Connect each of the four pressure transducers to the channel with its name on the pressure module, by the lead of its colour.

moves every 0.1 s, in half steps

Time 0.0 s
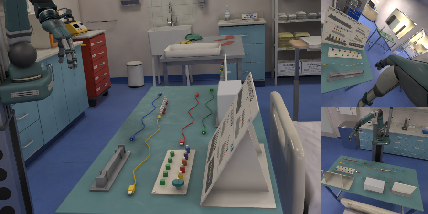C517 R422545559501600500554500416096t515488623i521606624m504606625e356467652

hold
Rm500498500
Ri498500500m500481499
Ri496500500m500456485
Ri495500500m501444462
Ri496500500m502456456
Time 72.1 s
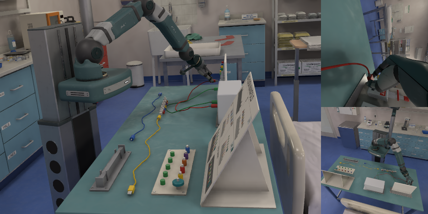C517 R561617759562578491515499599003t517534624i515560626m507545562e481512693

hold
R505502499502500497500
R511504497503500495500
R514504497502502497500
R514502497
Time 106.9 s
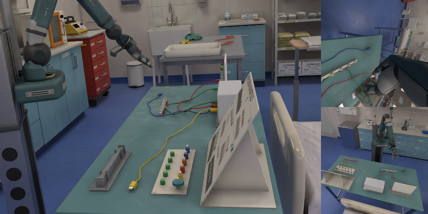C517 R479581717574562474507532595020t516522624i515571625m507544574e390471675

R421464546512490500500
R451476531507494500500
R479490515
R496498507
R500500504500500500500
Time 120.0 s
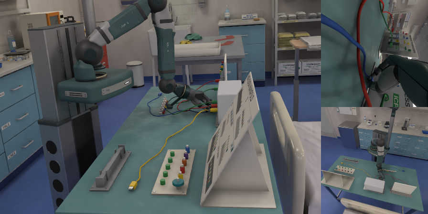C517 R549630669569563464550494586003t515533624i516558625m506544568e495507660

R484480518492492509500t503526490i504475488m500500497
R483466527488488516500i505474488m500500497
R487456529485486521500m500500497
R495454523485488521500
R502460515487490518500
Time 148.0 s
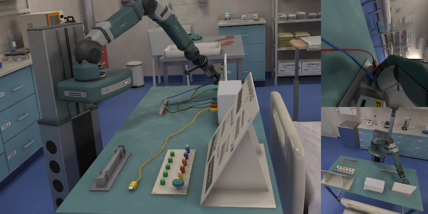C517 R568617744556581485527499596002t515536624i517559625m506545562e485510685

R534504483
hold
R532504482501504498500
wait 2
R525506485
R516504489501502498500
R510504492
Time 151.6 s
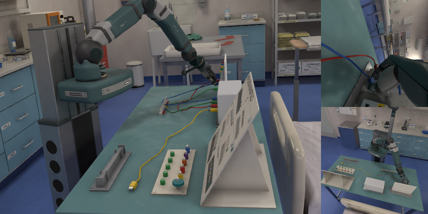C517 R564618745556582487526497596010t515529624i515565625m507542572e483508686

Rt500501500m500501503
Rt500505500i500496500
R498500499
R498502499t500505500i500496500
Rt500498500i500495500
Ri500497500
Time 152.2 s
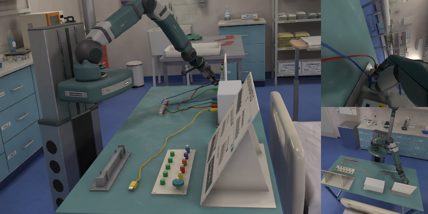C517 R564618745556582487526497596006t515531625i515560626m507543574e483509686

Rt502521493i503481493m500500498
R503500499t505539481i507466480m500500497
Rt508549470i511457468
R505498499i510458469m500500497
R507498500i510458469m500500497
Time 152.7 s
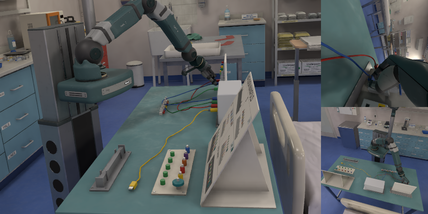C517 R564618745556582487526498596001t515535623i516559625m507543571e483509686

Rt507546471i510457469m500500497
R508498498m500500497
hold
Rt506544473i510455468m500500497
hold
R512498496500502500500t506544472i510454467m500500497
R517498492
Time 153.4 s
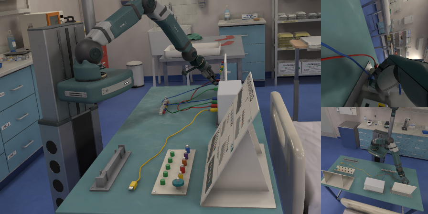C517 R564618745556582486527498596000t516536623i516560625m507543565e483509686

R522498490
R528498489499502497500i510454466m500501498
R533500487t506545471i510454468
R534502486
R522502490500502500500
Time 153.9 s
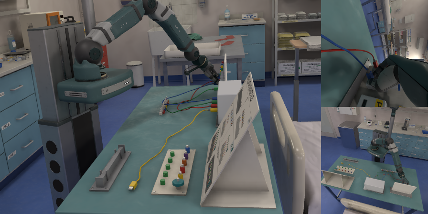C517 R567618744556581485527499596000t518539622i516562625m507544563e484510686

hold
hold
R511502497t503532483i507463481
R502502501503500499500t500510496i501488496
R499502502t500499500i500501500
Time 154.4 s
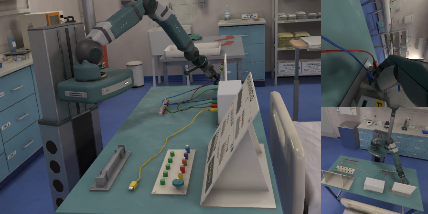C517 R567618744556581486527498596001t517537623i516562625m507544563e484510686

R499502502t501498499i501504500
hold
R497502501500500500500
R486502503497494493500t501500500i500499500
R475502503495486485500i500497500
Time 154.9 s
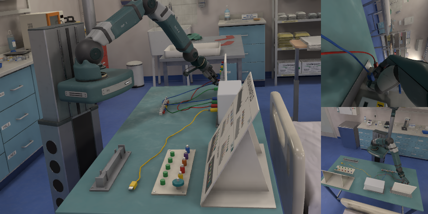C517 R565618745559580487524498597006t518534623i517565625m507544563e484509686

R471502501495484481500
R471502501495484481500t500501500
R473502502495484481500
R475504503494486482500
R483502501497492489500t499500500m500500501
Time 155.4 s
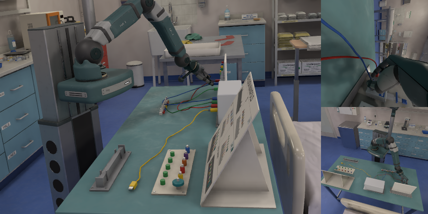C517 R559618746573568493510499599004t518534623i517563625m507544563e481508688

R493502500499496495500t498496501i499501500m500499505
R497500501t498495501m500498507
Rt498495501i499502500m500499507
hold
hold
Rm499500502
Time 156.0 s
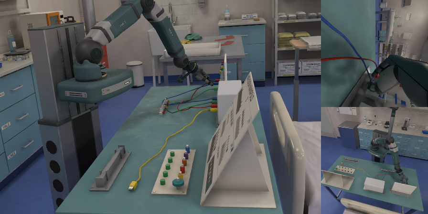C517 R558618746574567493509500600010t516529624i516565625m507543571e481508688

Rm499500502
Rm500500502
Rm500501502
Rt499504500i500497500m500501502
R498500499
Ri500497500
Rt500503500i500496500
Rt500503500
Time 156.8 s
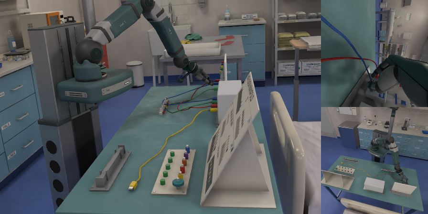C517 R558618746574567493509500600005t515533624i516562625m506544574e481508688

Ri500496500
Rt500503500i500496500
R501500498t500503500i500496500
Ri501496500
R503500499t500498500i501496500
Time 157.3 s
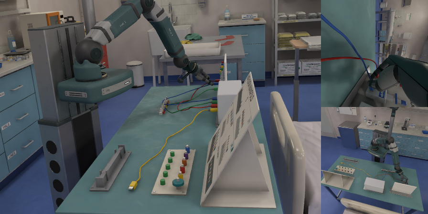C517 R558618746574567493510500600000t515537624i516557626m506544574e481508688

R505500499t500504499i501495498
R508500498t501514495i502486494m500500497
R509500496t502524491i504478489
Rt502525490i504476489m500500497
R507498497500500500500m500500497
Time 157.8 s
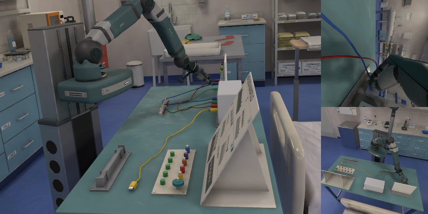C517 R559618745574567493510500600000t516538624i516554625m506544572e481508688

Rt502523490m500500497
R507500497t502524489i504476488m500500497
Rt502528487i504472485m500500497
R509500496t503532484i506468482m500500497
R515500495501502498500t503533483i506468481m500500497
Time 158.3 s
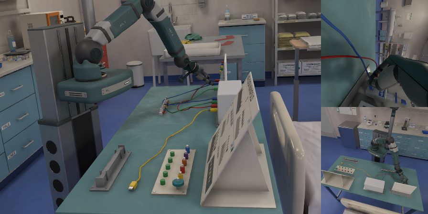C517 R559618745574567492510500600000t516539624i517554625m506544567e481508688

R520500494i506467481m500500497
R523500493499502497500m500500497
R527500493
R530500493
R530500493
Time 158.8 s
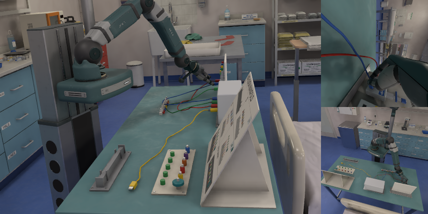C517 R560618745574567492510501599000t517539624i517554625m506544563e482508687

hold
R529500492501502498500
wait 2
R529500494
R531500495
R533500496
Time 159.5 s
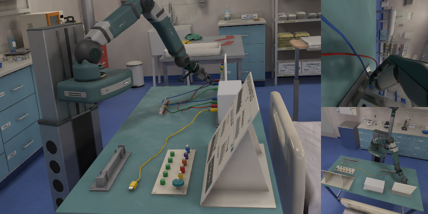C517 R560618745574567492510501599000t517539624i517554625m506544563e482508687

R534500497
hold
R529502494
R528504496
hold
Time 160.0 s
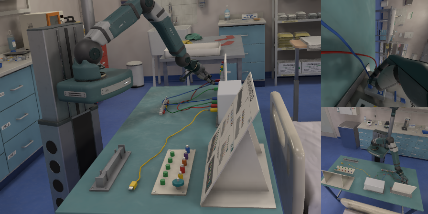C517 R561617745574567492510501599000t518540623i517554625m506544563e482508687

hold
R527504493
R525504494m500501499
R510504499501500498500t501521490i504476488m500500502
R495504501503498499500t498501498i500497497m500500504
R495506501t498486501i499512500m500500507
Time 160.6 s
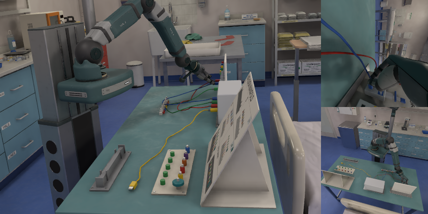C517 R561618745574567493510500599000t516539623i516556625m506544566e482508687

R493500500t499484501i499515500m500499505
R483480497t499483501i499516500m500500503
R474460493499498502500t499492501i499508500m500500502
R467448473498500503500t500498500i500501500m500500502
R466448449498504503500m500500502
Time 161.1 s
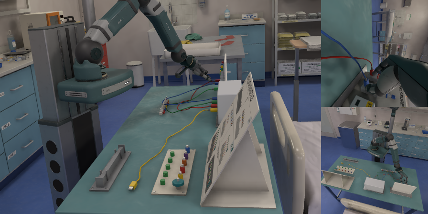C517 R555610742573568492510501600019t515523624i515571625m506544571e478501685

R467448419497508505500t500502500i500498500m500500502
R467450396496512507500m500500502
R467452384495514509500m500500502
R469456381495516509500m500500502
R475462379495518509500
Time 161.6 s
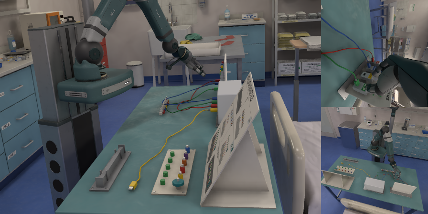C517 R545598715568571482521505598017t515525624i515570625m506544574e468484670

R480468375495520509500
R482474372497522510500
R484476369497526510500
R487480368498526508500
R489484367498528508500
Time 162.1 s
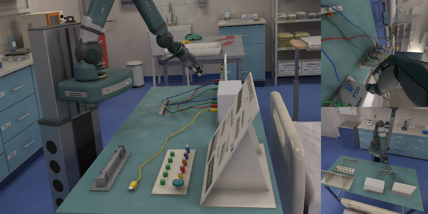C517 R540592683557575468540509591017t515525624i515569625m506544574e457474655

R491488368498530508500
R492488367498530508500
R493492365498532508500
R491492364498532508500
R487494363499534506500
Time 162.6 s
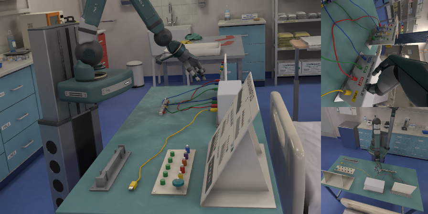C517 R537589650541578453562513577017t515525624i515569625m506544574e450470645

R484494364500534504500
R480496364500536504500
R477498364500536504500
R473500364499536502500
R467500365500536500500
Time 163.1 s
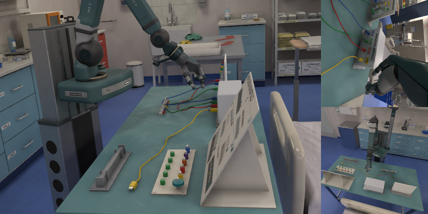C517 R531589620525580445581515557017t515525624i515569625m506544574e446469638

R462502367500538500500
R459504367500538500500
R454506367498536499500
R451508369497536498500
R447508372498536496500
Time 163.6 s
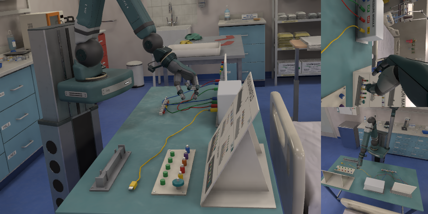C517 R519590586505580440596513526017t515525624i515569625m506544574e446469631

R446510374498536496500
R441514373498536496500
R440516375495534497500
R436520377495532497500
R435524379495532497500
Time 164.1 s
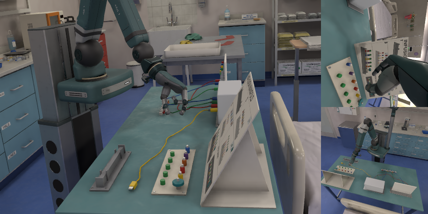C517 R506594558491579439599511499017t515525624i515569625m506544574e448472619

R432528384496532495500
R428532386494530494500
R426538390493530496500
R424544393491528495500
R422550397491528495500
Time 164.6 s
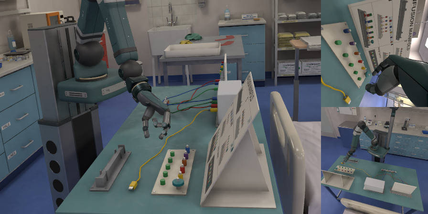C517 R487604528478577440595505470017t515525624i515569625m506544574e450480601

R423552404491526495500
R430552415493522496500
R444552431492518498500
R461554453
R478552475497506501500
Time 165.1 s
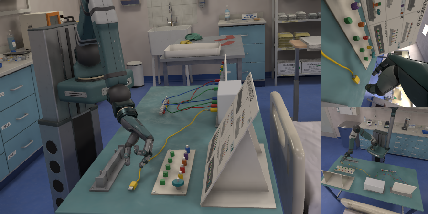C517 R473618511470575440590501456017t515525624i515569625m506544574e449492584

R488534488
R496516495498502499500
hold
R498502499
hold
hold
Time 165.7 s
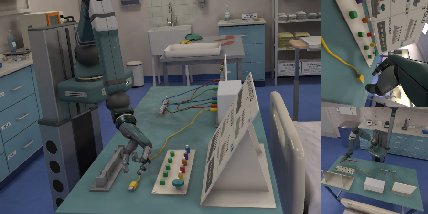C517 R472621510470574440589500455017t515525624i515569625m506544574e449496580

hold
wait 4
R500522496
R500544493
R499552495
R499542497
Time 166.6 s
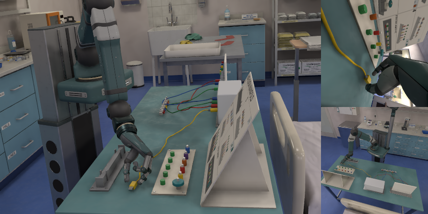C517 R472628509470574440589500455017t515525624i515569625m506544574e451502576

R500524500
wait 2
Rt501505500i500496500
R500502500
hold
Rt501505500i500495500
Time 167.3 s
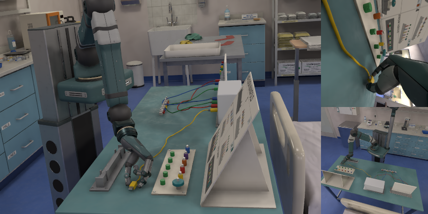C517 R471631509470574440589500455013t514528624i515567625m506544574e451505574

hold
Rt501504500i501495500
Rt501505500i501495500
Rt501505500i501494500
R499504502t501505500i501494500
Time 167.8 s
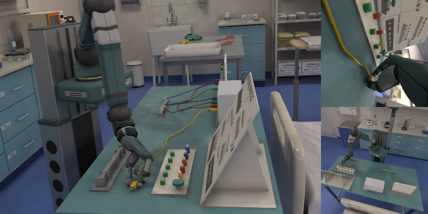C517 R472631509470574440589500455005t515533625i515563626m506544574e451505574

R499504502t501503499i501495499
Rt501510497i502489496m500500498
Rt502516494i503482493m500500497
Rt502518493i503481492
Ri503481493m500500497
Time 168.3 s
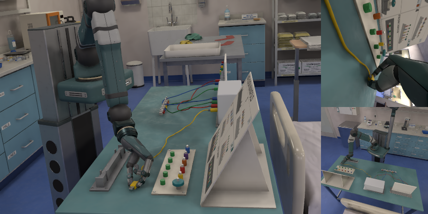C517 R472631509470574440589499455002t515535624i515561626m506544572e451505574

Rm500500497
Rm500500497
Rm500500497
hold
Rm500500497
hold
Rm500500497
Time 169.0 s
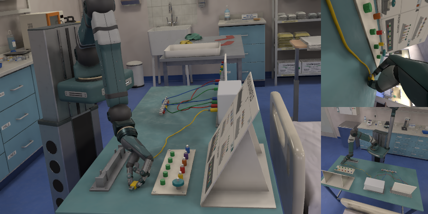C517 R472631509470574440589499455002t515536624i515561625m507544566e451505574

hold
Rm500500497
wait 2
R504470505t503524490i505473488m500501500
R508438510503498502500t503525489i506472487
R520420521503494502500t503526489i506471487m500501500
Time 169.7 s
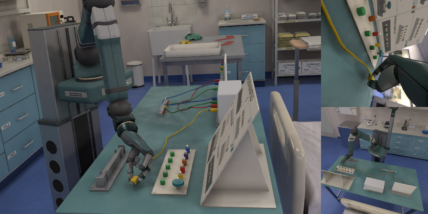C517 R472625510470574440590500456002t515536624i515561625m507545563e450500578

R529422536503492502500t502519493i504478492
R546420551506488501500t501512496i502485495m500500499
R558416563508484502500t501514495i503484494
R563412569507480504500t502517494i503480493
R566414573507478504500t502520492i504478491
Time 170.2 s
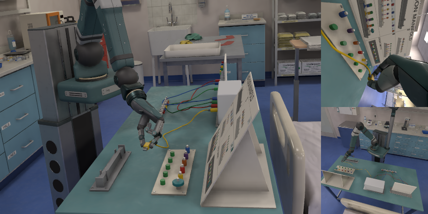C517 R483606522475576441594504465003t515535624i516561626m507545562e449482597

R567420575507478504500t503523491i504476490
R568426581507478504500t503526489i504473487
R571434587507476504500t503527489i505472487
R571442595507474504500
R574450598505472503500
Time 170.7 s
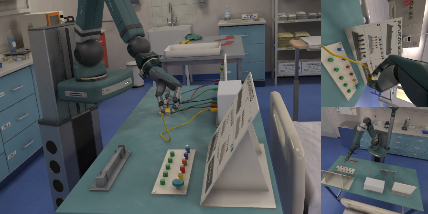C517 R502585545485579440599510488002t515536624i517560626m507545562e444471619

R574458601505470503500
R574468606505470503500
R573474607503470502500
R573482612503468502500
R573486615502468504500
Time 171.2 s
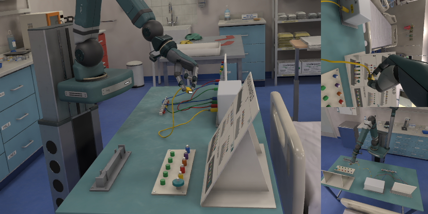C517 R520577571499580440598513515002t515536624i517560626m507545562e440468631

R570490615503468502500
R569490617502468501500
R565492621502468501500t505527488
R561494623502468501500
R554496626502468501500
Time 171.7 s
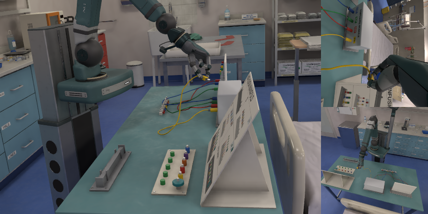C517 R536574600514581443590514542002t515536624i517560626m507545562e441468635

R549498628500468500500
R543500629501468498500
R537502632501468498500
R530506633501470498500
R524508634502470497500
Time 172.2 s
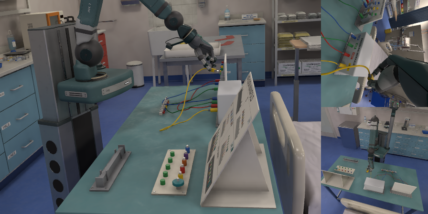C517 R547574632529581449575514565002t516536624i517560626m507545562e445468640

R519508635502470497500
R515510638502470497500
R509512636502470497500
R501514637502470497500
R500514635502470497500
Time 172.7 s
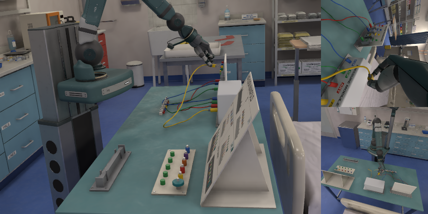C517 R550577665543580459556512582002t516536624i517560626m507545562e450470646

R498514634503472495500
R497518636503472495500
R497522636503474495500
R497530632503474495500
R494540630503476495500
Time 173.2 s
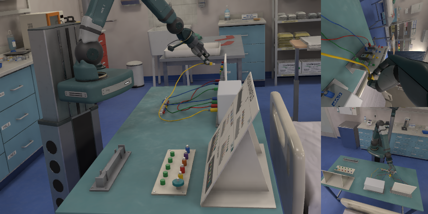C517 R550582698555579471536509593002t516536624i517560626m507545562e457474657

R495556621504478493500
R494574611507482492500
R493592596507484492500
R492602582505486491500
R496602568505488491500
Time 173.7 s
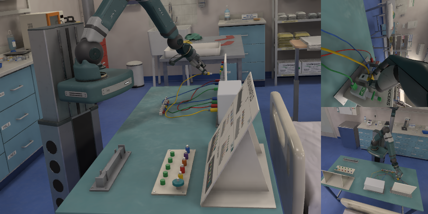C517 R549601724563576483521504598002t516536624i517560626m507545562e470487673

R505590554507492492500
R517568534506498494500
R526546516
R520524505501502498500
R511510502t504520492i502478491
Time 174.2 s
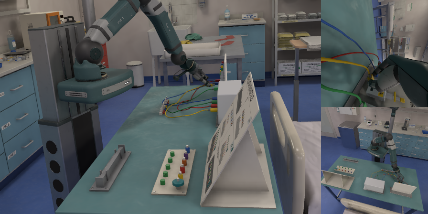C517 R554617732566574487519501598002t516536624i517560626m507545562e479500682

Rt504512496i501486495
Ri502487495
R500502500t501512496
hold
hold
